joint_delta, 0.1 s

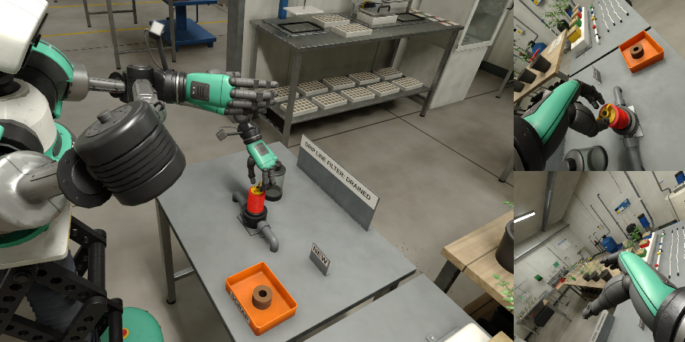R joints 126 33 -104 130 -148 105 3, 477 -56 596, 92 36 -14, 38 -91 15, 96, tips 15 -12 123, 21 106 124, 4 106 125, -13 107 122, -28 104 102. L joints 64 33 -70 67 91 -56 -40, 578 106 175, 0 -1 -100, -44 90 -1, 27, tips 17 -25 124, 24 -68 125, 5 -66 125, -10 -42 59, -22 -40 54. Torso joints 386. Base. Camera 241 -728 910, 29 74 -61, 95 -31 8

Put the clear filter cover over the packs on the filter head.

R500499500500500500500500 L509532506544468523573515t498509501i500491501m501490501r500502504l501500501 B500500500
